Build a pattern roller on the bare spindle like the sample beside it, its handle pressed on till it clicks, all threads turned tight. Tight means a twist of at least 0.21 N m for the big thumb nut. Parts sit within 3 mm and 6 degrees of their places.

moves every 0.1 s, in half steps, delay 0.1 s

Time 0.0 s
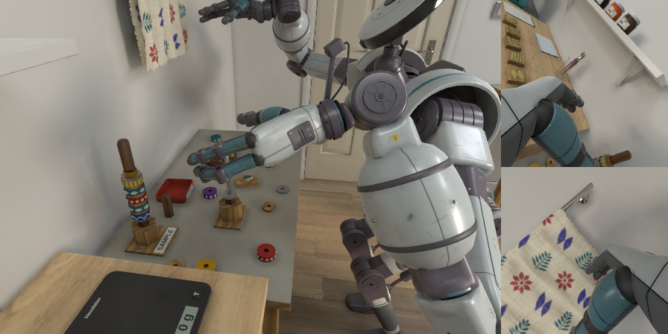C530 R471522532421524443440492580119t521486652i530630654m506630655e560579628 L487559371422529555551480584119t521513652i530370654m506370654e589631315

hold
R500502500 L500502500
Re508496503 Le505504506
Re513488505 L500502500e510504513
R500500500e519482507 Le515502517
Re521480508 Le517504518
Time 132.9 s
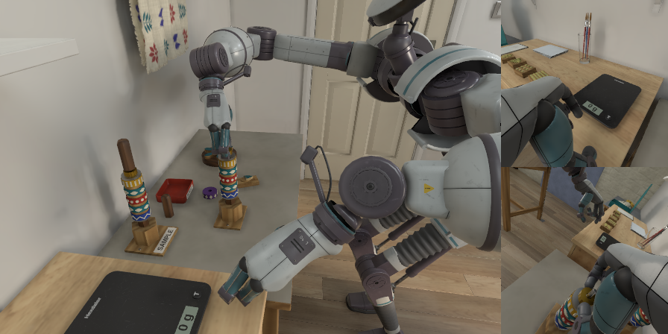C530 R483598432509600500495500400015t524532633i526581636m509555592e510548567 L497607337464587535569500572036t523481641i523403643m508446593e644541303

R499500503500558500500t501505498i501495497m500499496e520438524
R501500502500568500500t501507497i501493497
R503498501501570502500t501506498i501494498m500500496
R503500501501570502500t501507498i501492498m500500496e513448498
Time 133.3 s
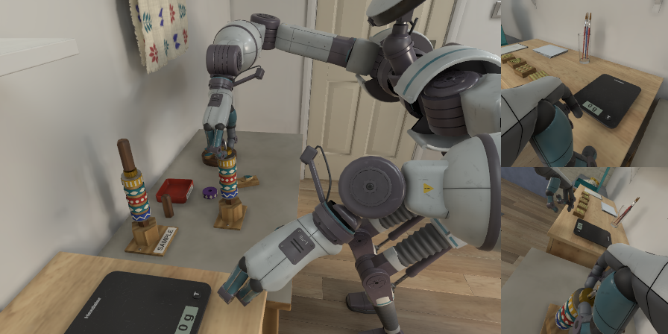C530 R483599433509600497454501411012t524534633i526580635m509554588e514535570 L497607337464587535569500572036t523481641i523403643m508446593e644541303

R501500502501572502500t501507498m500500496e500490496
R501500502500574500500m500500496
R501502502501580502500i502491497m500500496
R503502501501586502500
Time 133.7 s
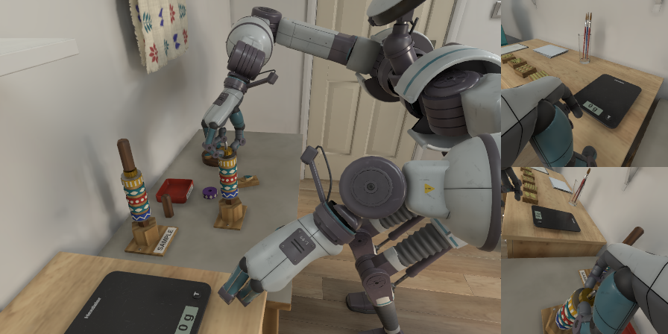C530 R483599433506600492416501445012t525534633i526580635m509554583e513531567 L497607337465587535569500572036t523481641i523403643m508446593e644541303

R503502501503592501500t500507497m500500496
R503502501503602501500e482458400
R502502499504610500500
R504502498504614500500m500502499e481468367
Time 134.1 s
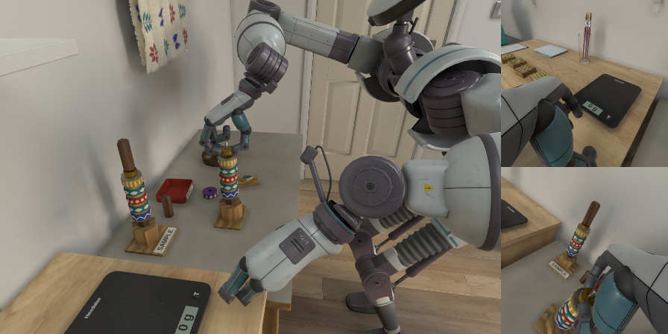C530 R483599433500599490401501510012t524534633i527580636m509554579e510524550 L497607337464587535569500572036t523481641i523403643m508446593e644541303

R504502498504616500500e484482364
R505502497504614500500e496470369
R505500497504598498500e504468387
R505500497504556498500
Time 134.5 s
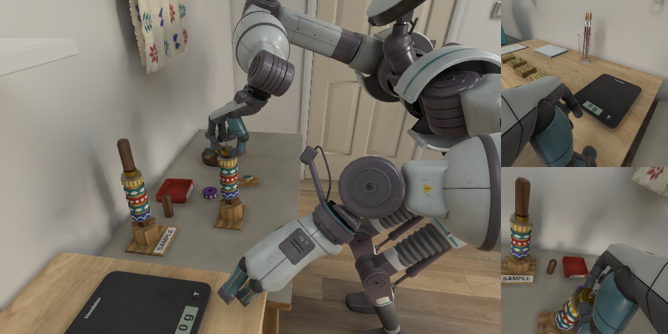C530 R483599433493600493435501576013t524534633i527580636m509556579e509519527 L497607337465587535569500572036t523481641i523403643m508446593e644541303

R504500498504520498500
hold
hold
hold
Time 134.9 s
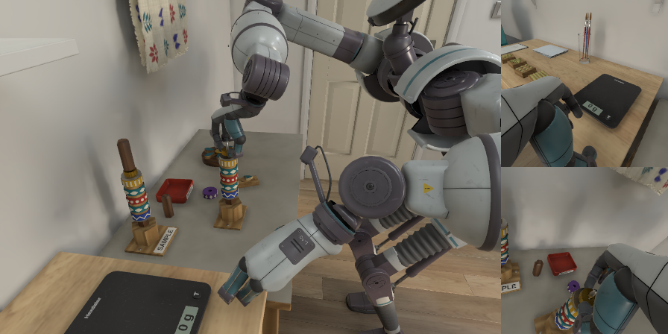C530 R483599433493600495442500581013t524535633i527580636m509556579e509518523 L497607337464587535569500572036t523481641i523403643m508446593e644541303

R502502499500496500500t500504499i500495498
R500502500500486500500t500501500i500499500
R500500500500464500500t500499500i500501500e505490533
R499500503499438498500
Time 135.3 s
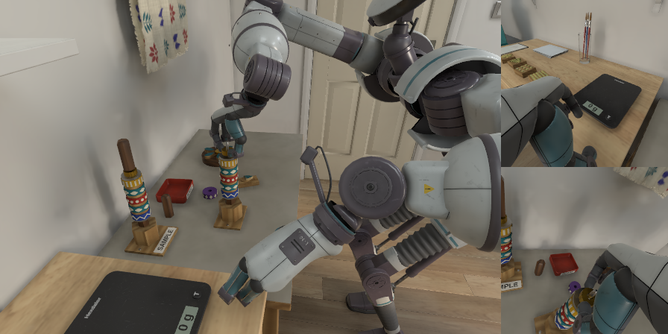C530 R483599432494600495433500574014t524534633i526581636m509556579e509518526 L497607337464587535569500572036t523481641i523403643m508446593e644541303

R499498503499412498500t500498500i500501500e509494593
R497496504497394499500t500498500i500501500e512504618
R497496504497384499500t500494501i500505499
R497498504497382499500t500496500i499505499m500499506e516536636
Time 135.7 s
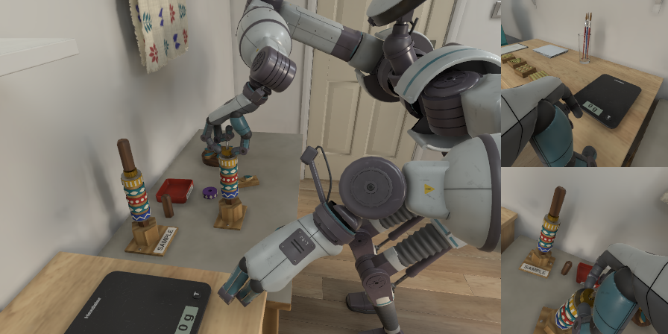C530 R483598432499600493401501516018t524531633i527583636m509556579e511518545 L497607337464587535570500572036t523481641i523403643m508446593e644541303

R496500502497390499500t500499500m500498509
R496500502496400500500m500498509e520532599
R497502499496410500500m500500507e519524577
R497496499496418500500m500500505
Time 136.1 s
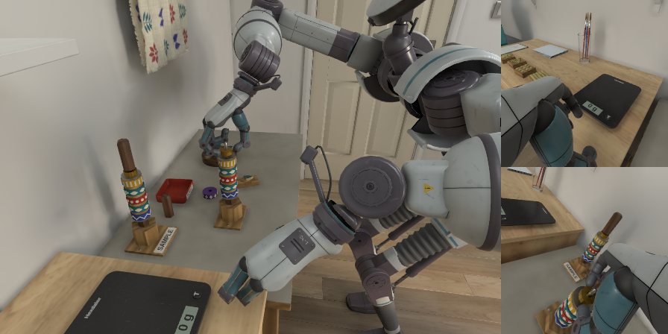C530 R483599433504600494414501448020t524530633i526587635m509554589e515524564 L497607337464587535569500572036t523481641i523403643m508446593e644541303

R497498499496424497500
R496500500496426497500e497550530
R496502500496428497500m499500501
R497500499497430499500
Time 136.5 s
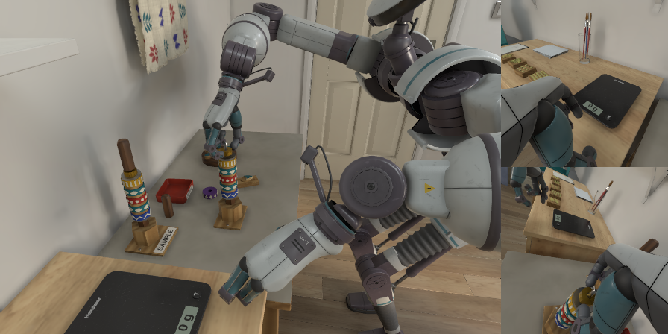C530 R483598433507600497451501413020t524530633i526587635m509554592e514532570 L497607337464587535569500572036t523481641i523403643m508446593e644541303

R499500498499428498500m500500501
R499500498499426498500
R499500498499432498500e477568469
R499500498499458498500
